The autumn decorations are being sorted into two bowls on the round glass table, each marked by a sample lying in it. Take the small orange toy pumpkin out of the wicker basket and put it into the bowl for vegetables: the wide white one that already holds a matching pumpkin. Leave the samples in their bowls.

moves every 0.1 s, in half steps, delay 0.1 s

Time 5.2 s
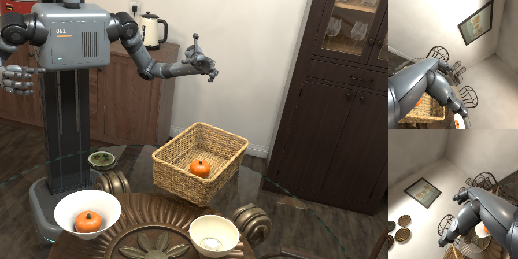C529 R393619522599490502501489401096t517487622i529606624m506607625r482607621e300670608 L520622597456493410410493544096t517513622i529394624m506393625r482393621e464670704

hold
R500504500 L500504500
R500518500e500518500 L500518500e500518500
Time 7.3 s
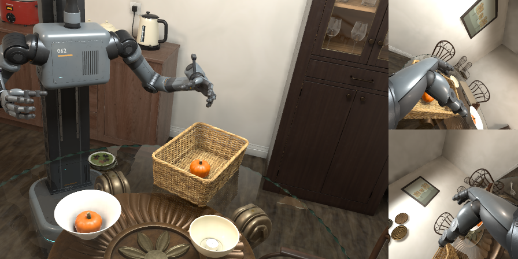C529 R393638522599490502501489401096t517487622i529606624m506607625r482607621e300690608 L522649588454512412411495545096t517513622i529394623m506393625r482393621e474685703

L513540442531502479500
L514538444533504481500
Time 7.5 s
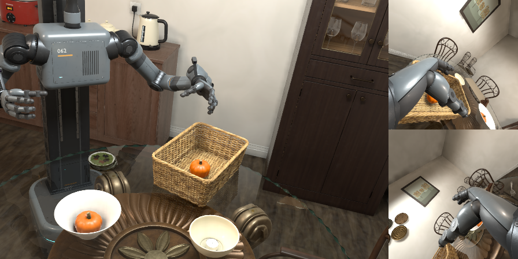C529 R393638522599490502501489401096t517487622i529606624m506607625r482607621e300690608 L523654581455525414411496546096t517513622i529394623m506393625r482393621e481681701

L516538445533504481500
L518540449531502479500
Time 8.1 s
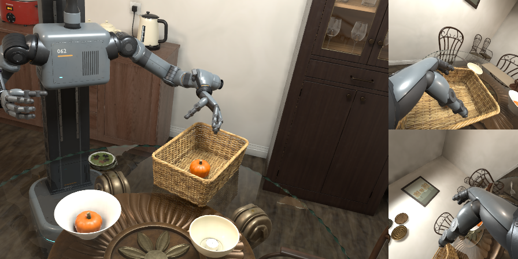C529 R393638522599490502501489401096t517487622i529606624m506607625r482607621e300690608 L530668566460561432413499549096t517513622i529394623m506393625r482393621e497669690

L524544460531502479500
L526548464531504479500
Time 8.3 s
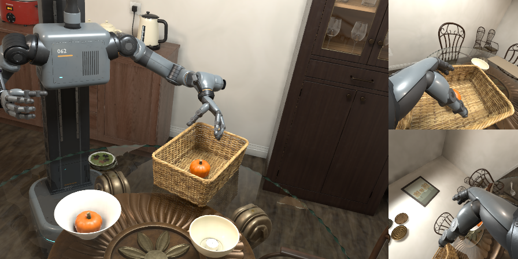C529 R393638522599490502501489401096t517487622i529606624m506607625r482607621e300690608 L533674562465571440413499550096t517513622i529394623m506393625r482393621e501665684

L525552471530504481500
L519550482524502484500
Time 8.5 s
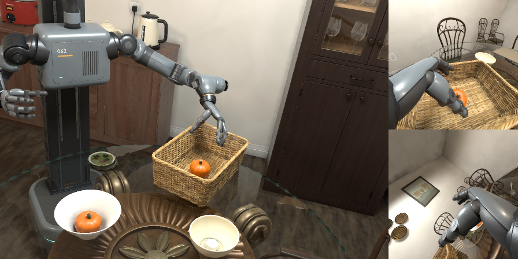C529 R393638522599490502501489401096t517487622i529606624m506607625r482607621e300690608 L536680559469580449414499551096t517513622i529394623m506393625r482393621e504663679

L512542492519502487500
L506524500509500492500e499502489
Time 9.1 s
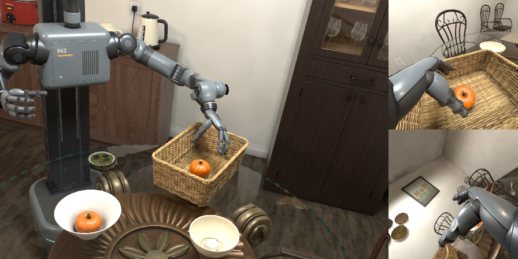C529 R393638522599490502501489401096t517487622i529606624m506607625r482607621e300690608 L537686559473586457415500552096t517513622i529394623m506393625r482393621e504662676

L488542487
L483562480500498500500
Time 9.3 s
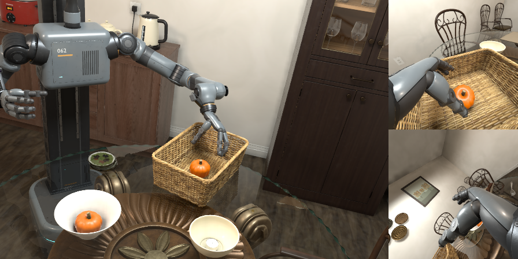C529 R393638522599490502501489401096t517487622i529606624m506607625r482607621e300690608 L536690557473586457415500552096t517513622i529394623m506393625r482393621e503664676

L483568477t500498501i500502501m500503500r500503500
L484562478t500492502i499508501m500508500r501508500
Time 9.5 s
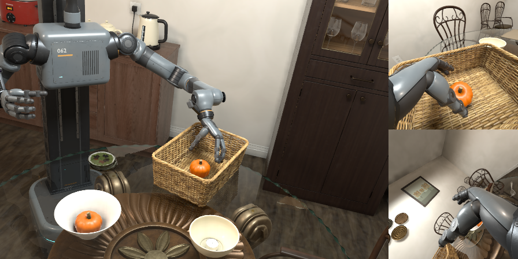C529 R393638522599490502501489401096t517487622i529606624m506607625r482607621e300690608 L535695556474586457414500552096t517513622i529394624m506393625r482393621e503665675

L487548481t500495501i499506501m500500501r501506500e487524484
L491534487t500492502i500505501m500504500r501506500
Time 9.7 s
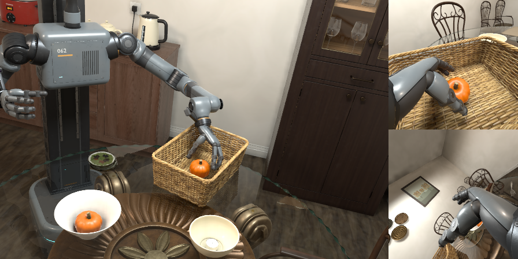C529 R393638522599490502501489401096t517487622i529606624m506607625r482607621e300690608 L533703553474586456414500552091t517507624i528401625m506398625r483399621e501669672

L494524492t500497500i500502500r500502500
Lt500496500i500504500m500507499r500505500
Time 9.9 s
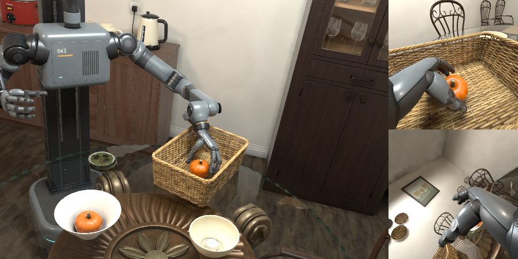C529 R393638522599490502501489401096t517487622i529606624m506607625r482607621e300690608 L532706552474586456414500552087t517504624i528402625m506399625r483402621e500670671

L498502499
Li500501500m500501500
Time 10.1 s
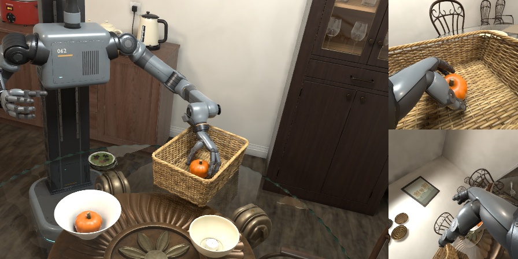C529 R393638522599490502501489401096t517487622i529606624m506607625r482607621e300690608 L532706552474586456414500552082t517502624i528405625m506403624r483404621e500670671

Lt500492501i500504501m500502501r500505500
Lt500496500i500504500m500505500
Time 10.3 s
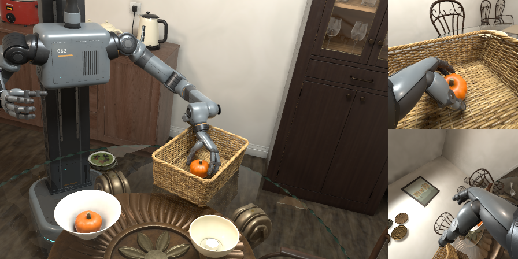C529 R393638522599490502501489401096t517487622i529606624m506607625r482607621e300690608 L532706552474586456414500552080t517501624i528405625m506403625r483406621e500670671

Lt500496500m500505500r500505500
Lt500504499i500502499m500505499r500505500
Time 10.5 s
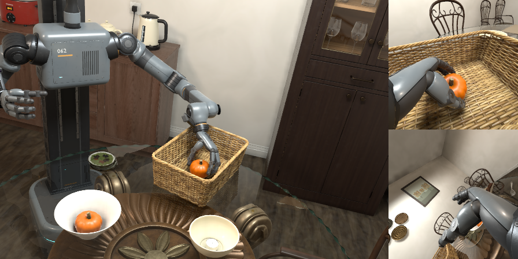C529 R393638522599490502501489401096t517487622i529606624m506607625r482607621e300690608 L532706552474586456414500552074t517498624i528409625m506406625r483409621e500670671

Li500503500m500499500r500505500
Li500504500m500499500r500505500
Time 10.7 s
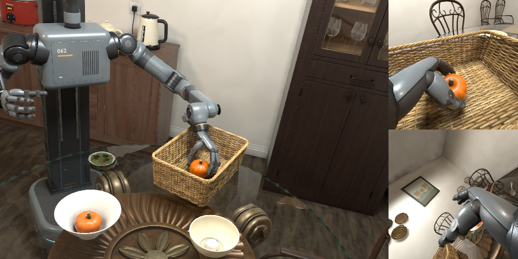C529 R393638522599490502501489401096t517487622i529606624m506607625r482607621e300690608 L532706552474586456414500552075t517500623i528410625m506407624r484413621e500670671

Li500505500r500505500
Lr500505500
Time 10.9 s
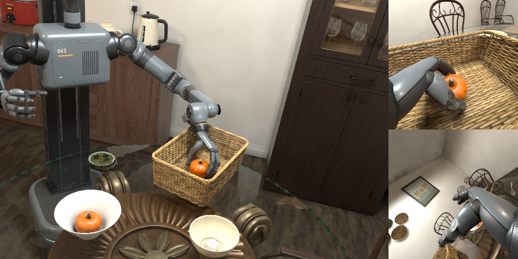C529 R393638522599490502501489401096t517487622i529606624m506607625r482607621e300690608 L532706552474586456414500552075t517501623i527413625m506406624r484415621e500670671

Li500505500r500505500
Lt500493501i500501500m500502500r500499500
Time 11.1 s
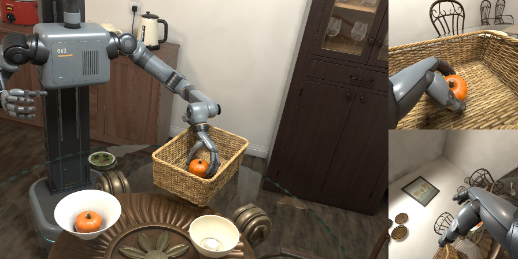C529 R393638522599490502501489401096t517487622i529606624m506607625r482607621e300690608 L532706552474586456414500552076t517502623i527415625m506406624r484418621e500670671

Lt500485501i500504500m500504500
Lt500478501i499508500m500506500
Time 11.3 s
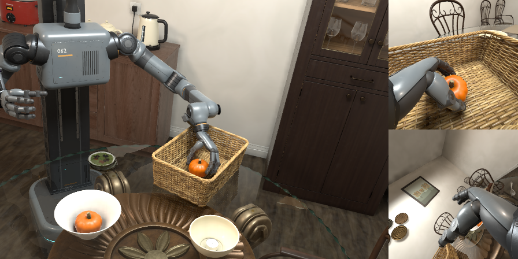C529 R393638522599490502501489401096t517487622i529606624m506607625r482607621e300690608 L532706552474586456414500552072t517500624i527414625m506408624r484416621e500670671

Li499511500r500503500
Lt501481500i499513499m500505500r500505500
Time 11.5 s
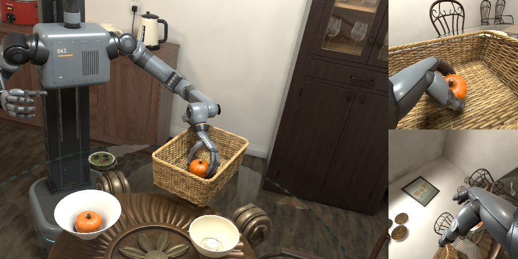C529 R393638522599490502501489401096t517487622i529606624m506607625r482607621e300690608 L532706552474586456414500552070t517497624i527413625m506409624r484415621e500670671

hold
Li499513499
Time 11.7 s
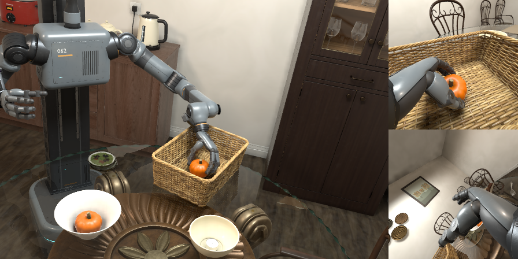C529 R393638522599490502501489401096t517487622i529606624m506607625r482607621e300690608 L532706552474586456414500551069t517498624i527414625m506410625r484416621e500670671

hold
L502492501
L502476501
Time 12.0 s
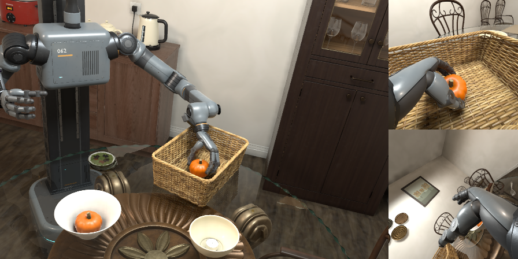C529 R393638522599490502501489401096t517487622i529606624m506607625r482607621e300690608 L532706552474586456414500552069t517498624i527414625m506410625r484416621e500670671

L499454502
L494436500
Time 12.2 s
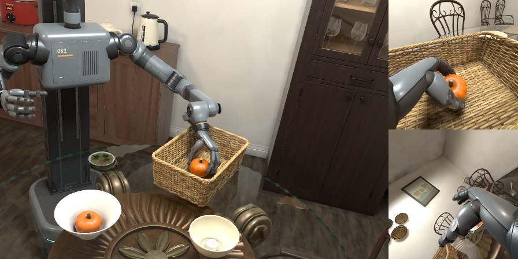C529 R393638522599490502501489401096t517487622i529606624m506607625r482607621e300690608 L533704552474586456414500551069t517498624i527414625m506410625r484416621e501669672

L487420491e513478491
L473408479e512478476
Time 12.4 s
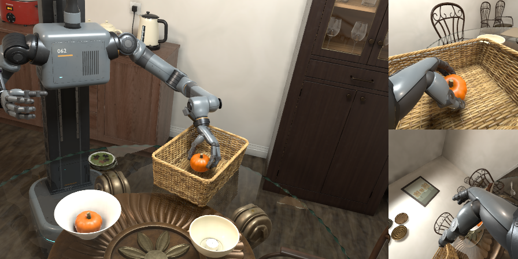C529 R393638522599490502501489401096t517487622i529606624m506607625r482607621e300690608 L532695552474586456414500551069t517498624i527414625m506410625r484416621e503666671

L458410466500502500500
L447420454499504502500
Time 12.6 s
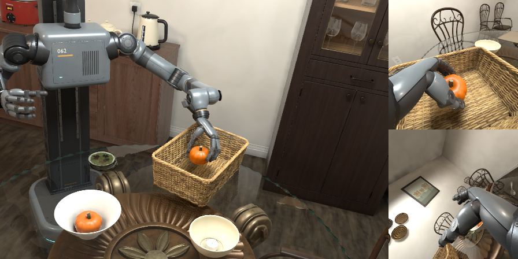C529 R393638522599490502501489401096t517487622i529606624m506607625r482607621e300690608 L529685549474586456414500551069t517498624i527414625m506410625r484416621e504663667

L435436444497506503500
L427448437497506503500
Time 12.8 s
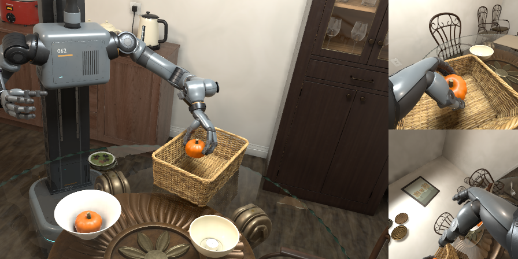C529 R393638522599490502501489401096t517487622i529606624m506607625r482607621e300690608 L523677543473585456415500553069t517498624i527414625m506410625r484416621e505661661

L423460433497506503500e491498431
L423468430496506502500e485500429
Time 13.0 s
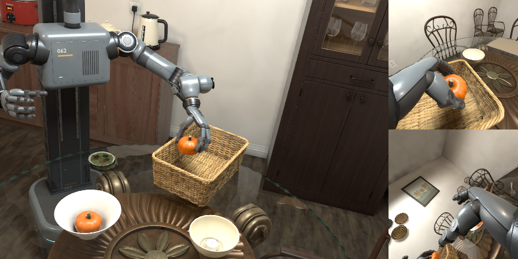C529 R393638522599490502501489401096t517487622i529606624m506607625r482607621e300690608 L515672536471585456416500555069t517498624i527414625m506410625r484416621e504661654

L421476429496506502500e481498428
L421480429496506502500e478494428
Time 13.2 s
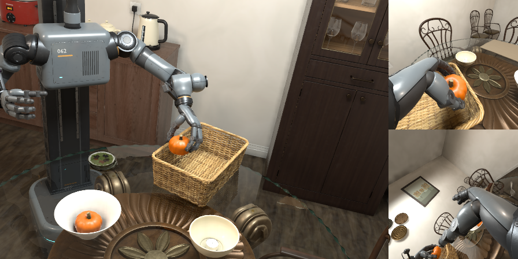C529 R393638522599490502501489401096t517487622i529606624m506607625r482607621e300690608 L506669528469584455418500557069t517498624i527414625m506410625r484416621e502660646

L420486428496506502500e472494428
L420488428496504505500e469492429
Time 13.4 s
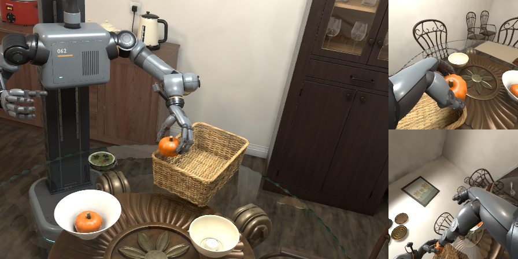C529 R393638522599490502501489401096t517487622i529606624m506607625r482607621e300690608 L500668523468583455419500558069t517498624i527414625m506410625r484416621e501660642

L420492428496504505500e465490430
L420496428496506502500t503481500e461490432
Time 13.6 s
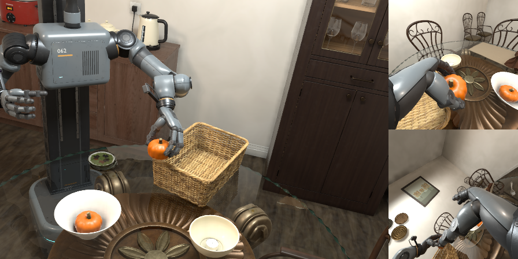C529 R393639522599490502501489401096t517487622i529606624m506607625r482607621e300690608 L489667513465582455420499560069t517498624i527414625m506410625r484416621e496659631

L418498427496506502500e457488434
L420502428496504502500e451488434
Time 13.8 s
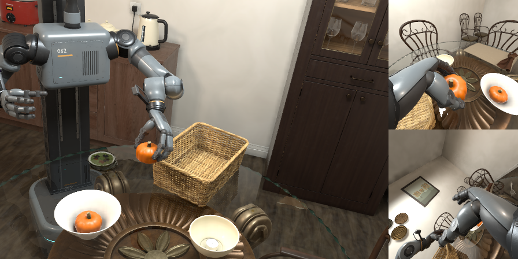C529 R393638522599490502501489401096t517487622i529606624m506607625r482607621e300690608 L480666504464581455421499562069t517498624i527414625m506410625r484416621e491657623

L420506428496504502500e447486439
L420512428496504502500e443482440
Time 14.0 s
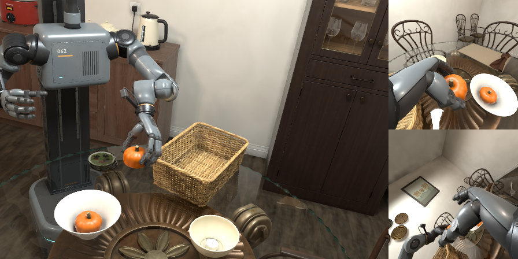C529 R393638522599490502501489401096t517487622i529606624m506607625r482607621e300690608 L472667496463581454422500563069t518498624i527414625m506410625r484416621e486656616

L420518428495506503500e445474444
L421526429496506505500t500481500r500504500e444466446
